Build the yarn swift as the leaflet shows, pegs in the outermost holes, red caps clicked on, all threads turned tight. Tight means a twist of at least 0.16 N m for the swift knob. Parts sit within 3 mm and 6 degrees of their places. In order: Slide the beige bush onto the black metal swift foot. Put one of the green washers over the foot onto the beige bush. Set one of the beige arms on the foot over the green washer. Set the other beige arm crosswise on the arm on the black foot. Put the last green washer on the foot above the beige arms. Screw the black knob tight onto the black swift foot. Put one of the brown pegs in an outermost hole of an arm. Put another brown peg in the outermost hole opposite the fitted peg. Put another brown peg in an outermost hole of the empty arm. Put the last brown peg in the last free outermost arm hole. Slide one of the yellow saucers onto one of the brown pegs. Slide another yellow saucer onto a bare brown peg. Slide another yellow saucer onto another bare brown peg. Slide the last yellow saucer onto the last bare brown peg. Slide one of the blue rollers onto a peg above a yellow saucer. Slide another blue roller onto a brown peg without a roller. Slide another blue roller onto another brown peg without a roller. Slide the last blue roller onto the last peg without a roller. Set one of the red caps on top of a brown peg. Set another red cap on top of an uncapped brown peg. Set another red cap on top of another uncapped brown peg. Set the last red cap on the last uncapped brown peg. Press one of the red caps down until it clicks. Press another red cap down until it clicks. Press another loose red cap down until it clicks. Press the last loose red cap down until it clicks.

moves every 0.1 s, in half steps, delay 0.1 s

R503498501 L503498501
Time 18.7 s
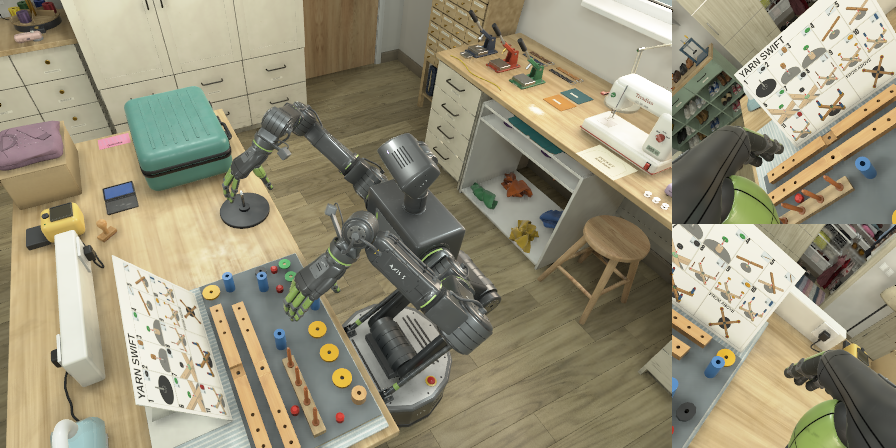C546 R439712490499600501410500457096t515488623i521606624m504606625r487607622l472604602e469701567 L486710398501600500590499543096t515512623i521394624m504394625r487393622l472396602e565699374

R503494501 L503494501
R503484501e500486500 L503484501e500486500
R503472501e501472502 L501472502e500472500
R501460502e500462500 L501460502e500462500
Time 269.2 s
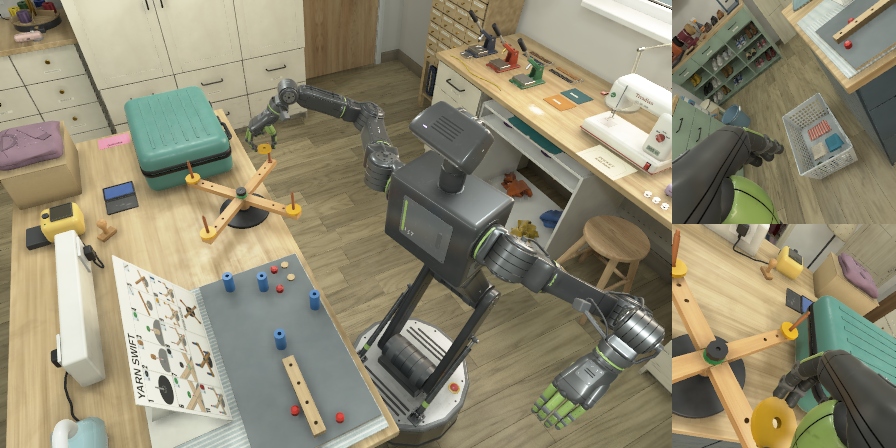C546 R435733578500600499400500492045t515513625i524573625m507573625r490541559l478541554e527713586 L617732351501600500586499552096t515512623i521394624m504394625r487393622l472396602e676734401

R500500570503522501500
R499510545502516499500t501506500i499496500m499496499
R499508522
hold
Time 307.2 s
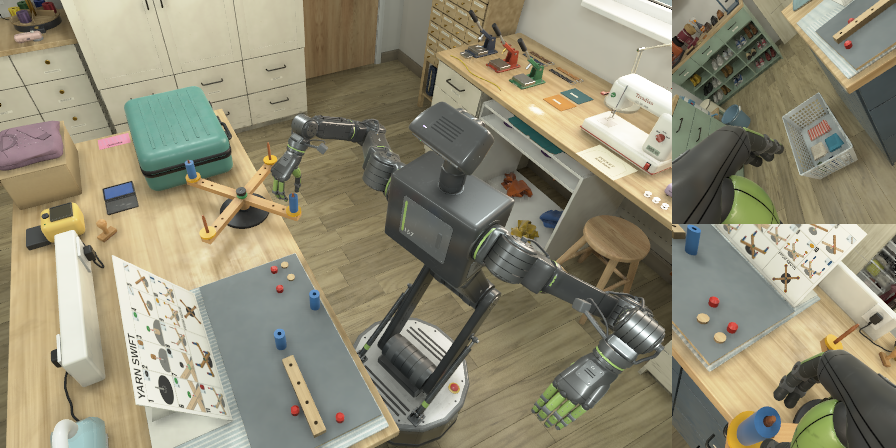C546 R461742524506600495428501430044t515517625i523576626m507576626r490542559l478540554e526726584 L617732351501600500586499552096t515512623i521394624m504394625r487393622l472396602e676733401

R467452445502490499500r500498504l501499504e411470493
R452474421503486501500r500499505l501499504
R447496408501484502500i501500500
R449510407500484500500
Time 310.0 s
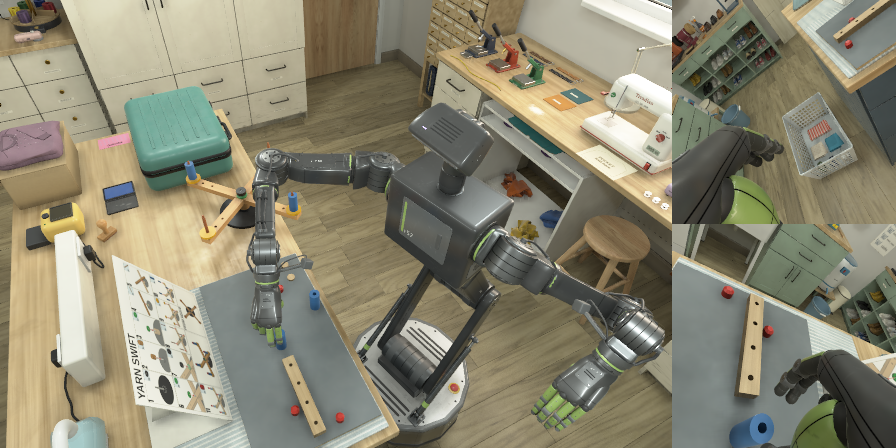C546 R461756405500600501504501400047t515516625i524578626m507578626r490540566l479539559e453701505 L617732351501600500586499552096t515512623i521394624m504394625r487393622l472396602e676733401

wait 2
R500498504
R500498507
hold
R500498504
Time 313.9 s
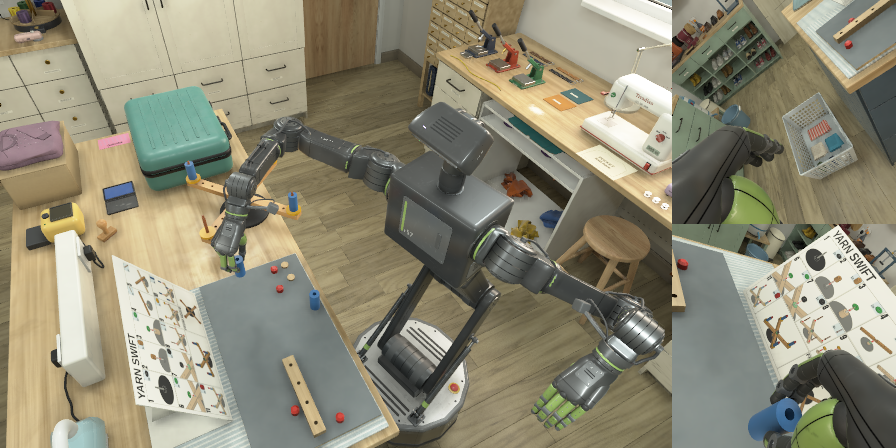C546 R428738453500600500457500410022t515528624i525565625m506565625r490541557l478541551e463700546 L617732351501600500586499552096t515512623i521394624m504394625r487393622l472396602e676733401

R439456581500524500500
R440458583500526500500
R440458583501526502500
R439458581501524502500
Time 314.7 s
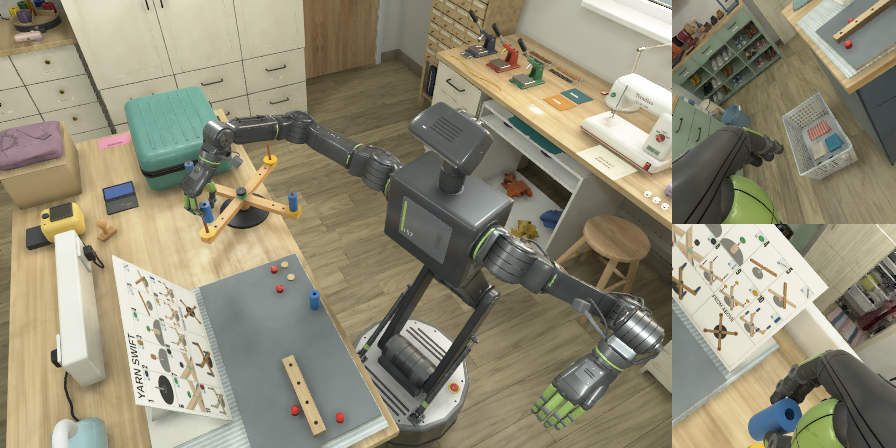C546 R403721486501600500429500430022t515528624i525565625m506565625r490543556l478542551e469700554 L617732351501600500586499552096t515512623i521394624m504394625r487393622l472396602e676733401

R459482553500516500500e503490501
R473498537500512500500
R487502517
R496502505
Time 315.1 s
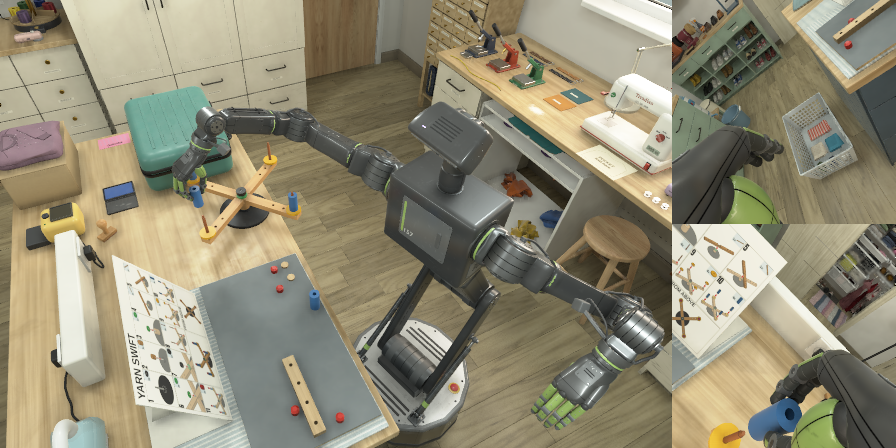C546 R395719497501600499421500439022t515528624i525565625m506565625r490543556l478542551e469699555 L617732351501600500586499552096t515512623i521394624m504394625r487393622l472396602e676733401

R500498500503500501500
hold
hold
R501498497
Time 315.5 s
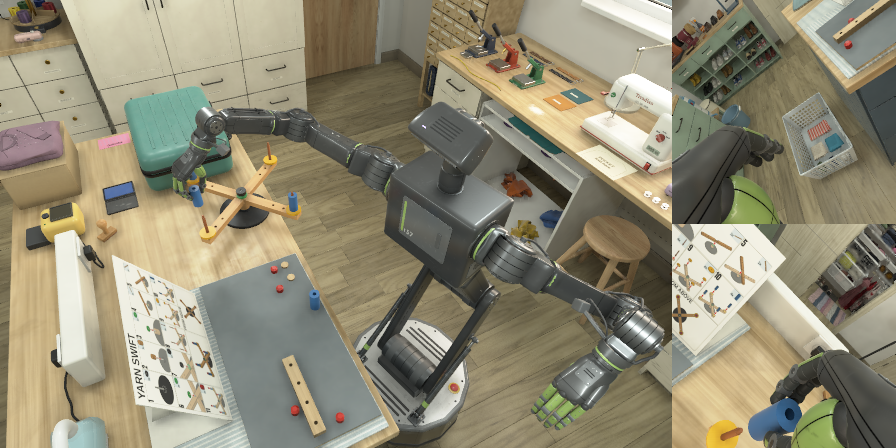C546 R395719498500600501421501439022t515528624i525565625m506565625r490543556l478542551e469699554 L617732351501600500586499552096t515512623i521394624m504394625r487393622l472396602e676733401

hold
R501498497
R501498495
hold
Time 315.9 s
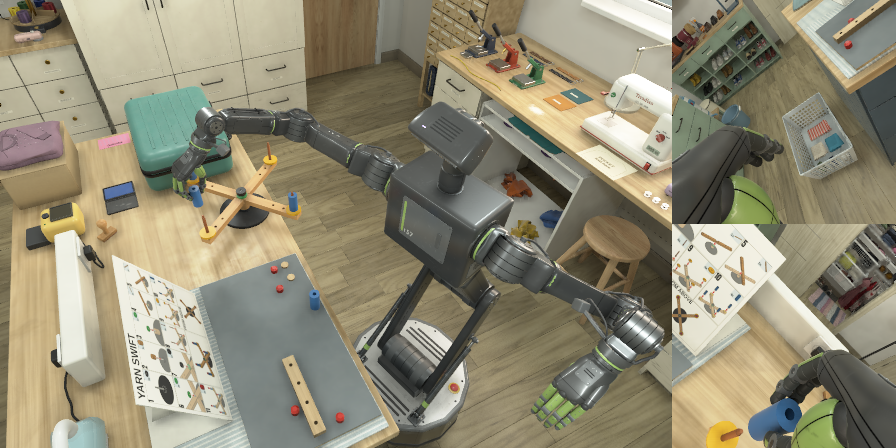C546 R395719497500600501421501439022t515528624i525565625m506565625r490543556l478542551e469699554 L617732351501600500586499552096t515512623i521394624m504394625r487393622l472396602e676733401

hold
hold
R503516501498500501500
R504534500497500499500
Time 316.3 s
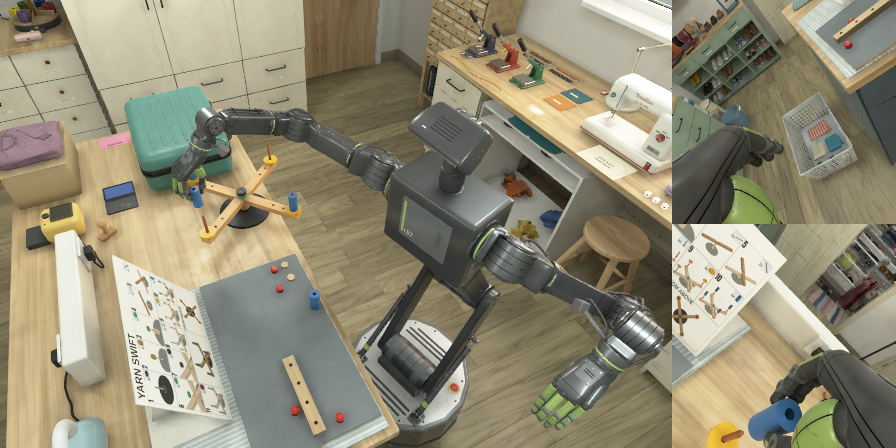C546 R395719497500600500421500439022t515528624i525565625m506565625r490543556l478542551e469699554 L617732351501600500586499552096t515512623i521394624m504394625r487393622l472396602e676733401

R504546500497500499500
R504546500t503512497i498493498
R503540501498500501500
R502526499
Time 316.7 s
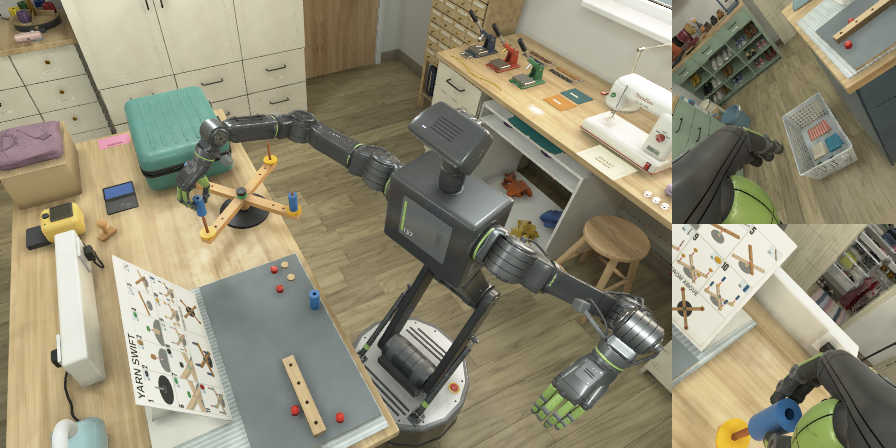C546 R396729497500600499421500439022t515528624i524565625m506564625r490543556l478542551e471702557 L617732351501600500586499552096t515512623i521394624m504394625r487393622l472396602e676733401

R500512500
Rt501512497m500496499
hold
hold
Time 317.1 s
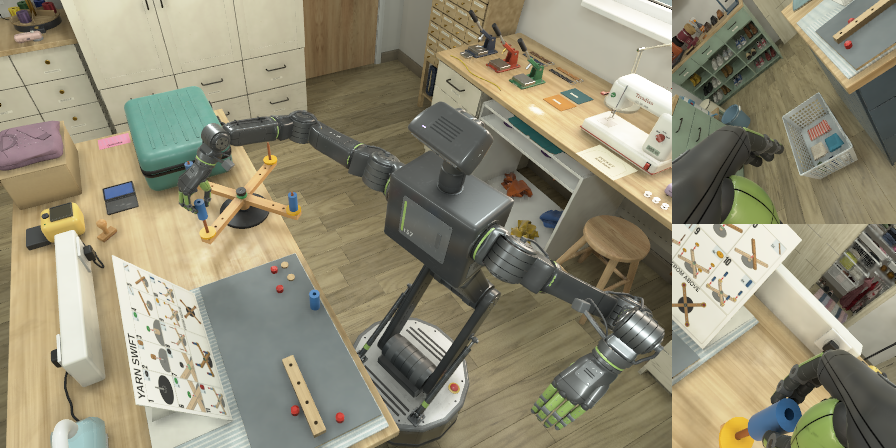C546 R396732497500600498421499439022t516528624i524565625m506564625r490543556l478542551e472703558 L617732351501600500586499552096t515512623i521394624m504394625r487393622l472396602e676733401

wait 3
R500498500
hold
hold
R503498501
R503500501
hold
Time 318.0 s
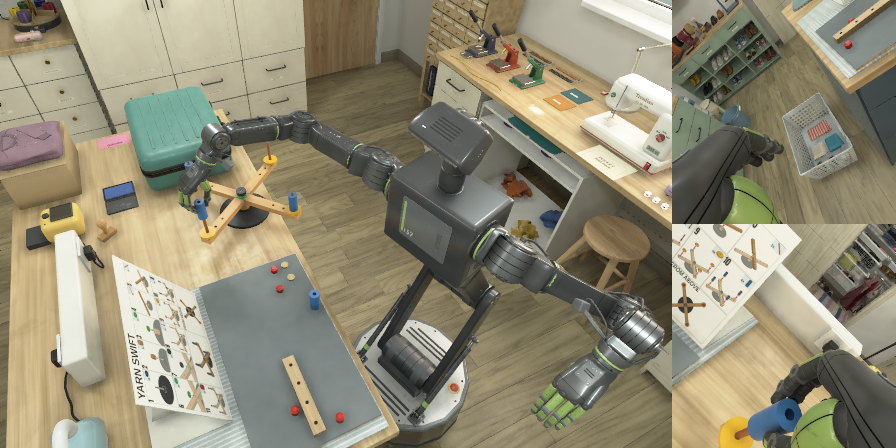C546 R396732497500600498421499439022t516528624i524565625m506564625r490543556l478542551e472703559 L617732351501600500586499552096t515512623i521394624m504394625r487393622l472396602e676733401

R500502500t500512497
R499502498
R497502499
R497502499
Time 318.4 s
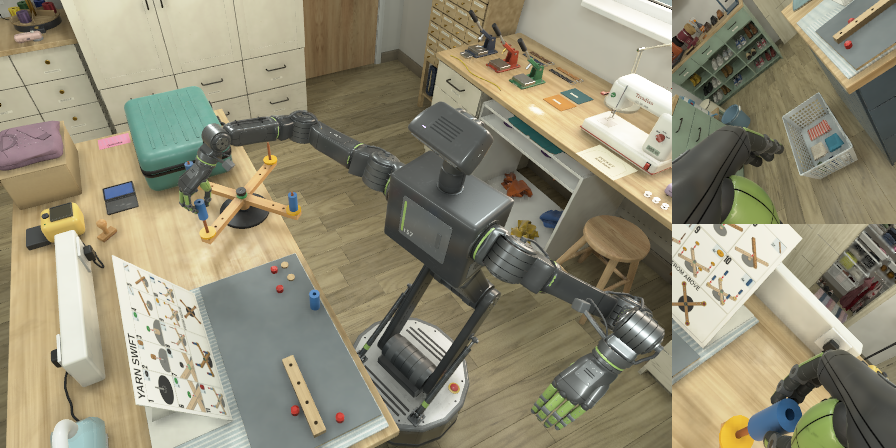C546 R396732497500600498421499439022t515528624i524565625m506565625r490543556l478542551e472703559 L617732351501600500586499552096t515512623i521394624m504394625r487393622l472396602e676733401

R499504498
R502506499
R502506499
hold
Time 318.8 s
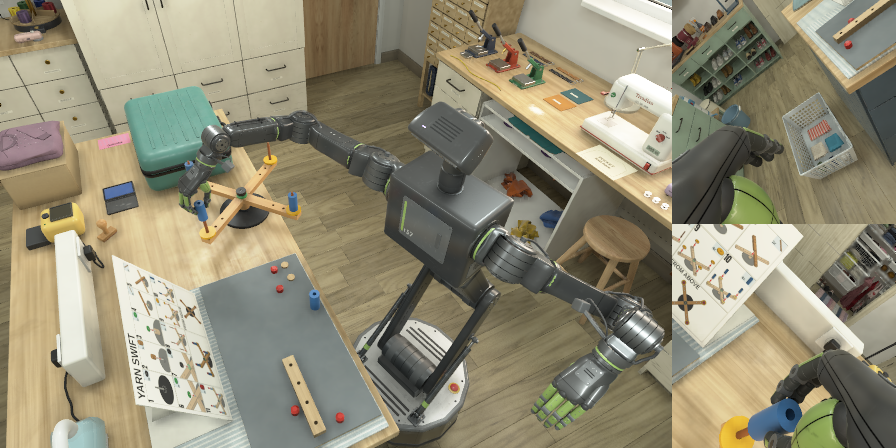C546 R396734497500600498421499439022t514528624i524565625m506565625r490543556l478542551e472703559 L617732351501600500586499552096t515512623i521394624m504394625r487393622l472396602e676733401

R500500500
hold
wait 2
R502516499
R502536499
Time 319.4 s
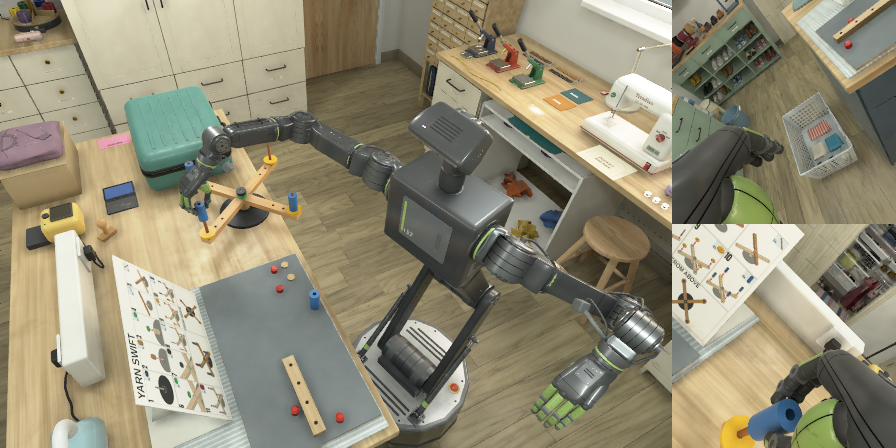C546 R396734497500600498421499439022t514528624i524565625m506565625r490543556l478542551e472703559 L617732351501600500586499552096t515512623i521394624m504394625r487393622l472396602e676733401

R500550500
R501554502
R501544502
R502530499
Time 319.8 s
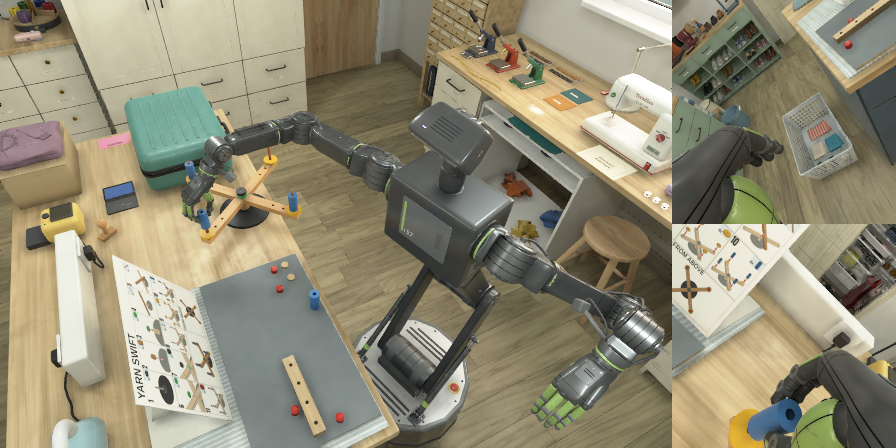C546 R396746497500600498421499439022t514528624i524565625m506565625r490543556l478542551e473705560 L617732351501600500586499552096t515512623i521394624m504394625r487393622l472396602e676733401

R501516497
hold
hold
hold
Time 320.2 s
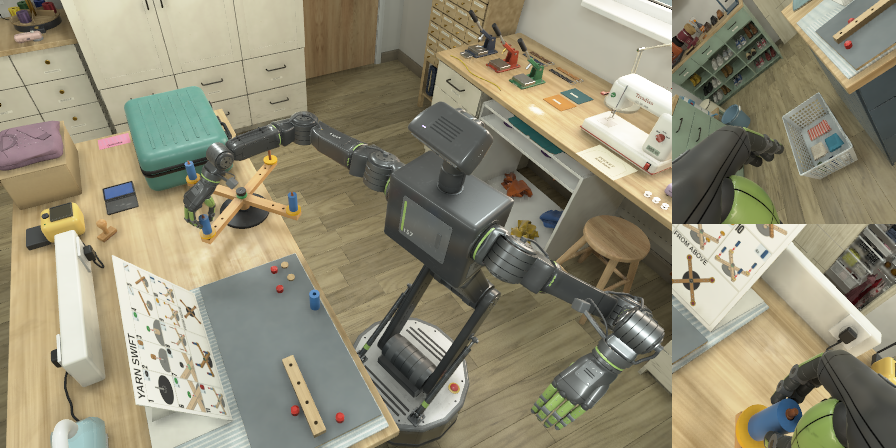C546 R396749497500600498421499439022t514528624i524565625m506565625r490543556l478542551e473706560 L617732351501600500586499552096t515512623i521394624m504394625r487393622l472396602e676733401

Rt501506499i500497499m500498499
R500500500t501500500i500499500m500499500
Rt500498500i500502500m500502500
R502498499t500496500i500504500m500504500
R502484499t500490500i500511500m500512500r500499502l500499501
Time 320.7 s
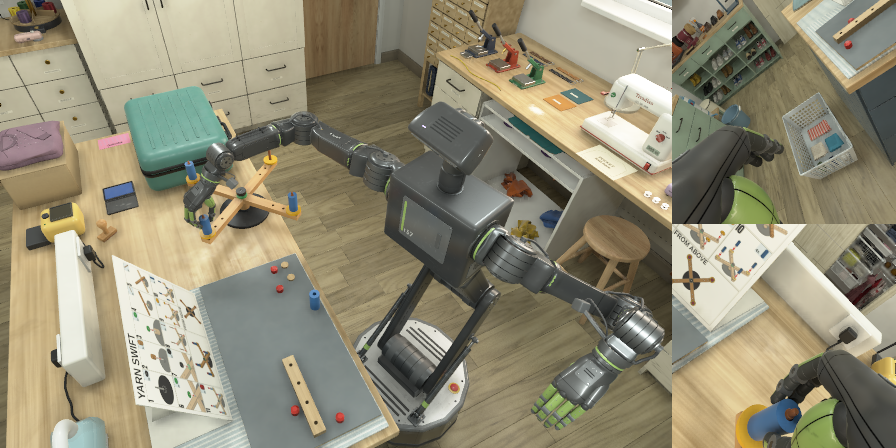C546 R396749497500600498421499439025t515526624i524566626m506565626r490543556l478542551e473706560 L617732351501600500586499552096t515512623i521394624m504394625r487393622l472396602e676733401

R505468497i500511500m500511500r500497503l501498505
R514450489500494500500i499507500r500499505l500499504
R527440479500488500500r500499503l501498504
R551456464500480500500r500500502l501499504
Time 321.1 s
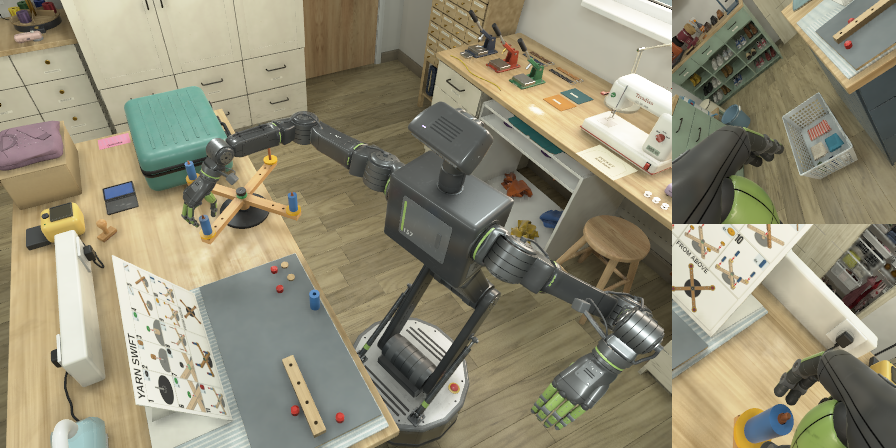C546 R398741495500600498423499437046t515517624i524577626m507577626r490541560l478540555e473705560 L617732351501600500586499552096t515512623i521394624m504394625r487393622l472396602e676733401

R572478449500470500500r500500502l501499504
R583498445502466499500r500500502
R585512444502466499500r500500502
R584518442499466498500r500500502l500500501
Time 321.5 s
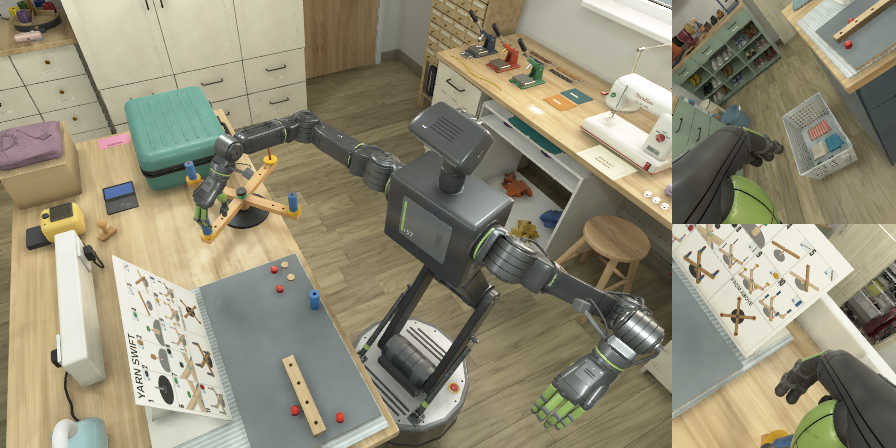C546 R411737486500600499436499423047t515516624i523577625m507578626r490541562l479539559e475705562 L617732351501600500586499552096t515512623i521394624m504394625r487393622l472396602e676733401

R581518441499466498500r500500502
R582516443500466500500r500500502
R582516443500466500500
R584518442499466498500r500499501
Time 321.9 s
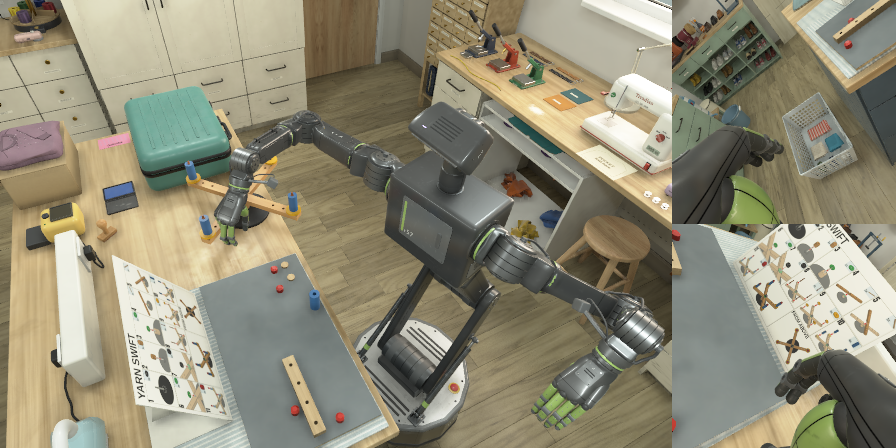C546 R432742472500600499461499408047t515516624i523577625m507578626r490541565l479539559e474706561 L617732351501600500586499552096t515512623i521394624m504394625r487393622l472396602e676733401

R584516442499466498500
R582516443500466500500e481488476 Le499500498
R582516443500466500500
R582516443500468500500
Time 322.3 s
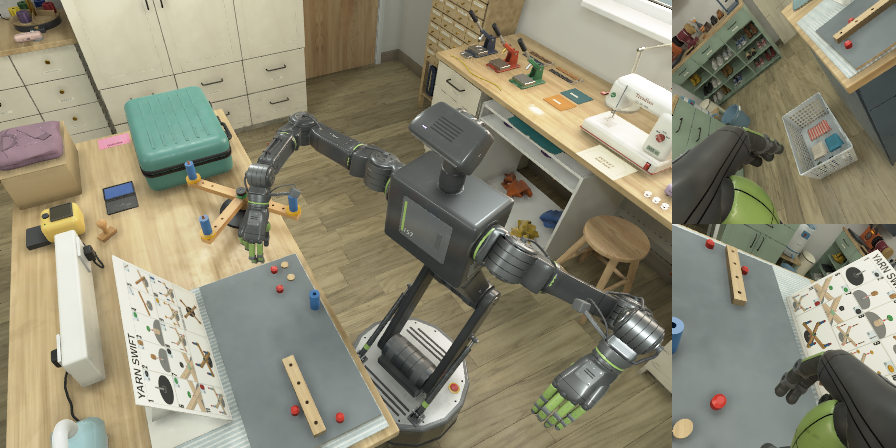C546 R451746460500600500486500401047t515516624i523577625m507578626r490540566l479539559e470704556 L617732351501600500586499552096t515512623i521394624m504394625r487393622l472396602e676733401

R584520442499468498500
R582516443499466498500
R582516446500466500500
R577518449500468500500e468490440
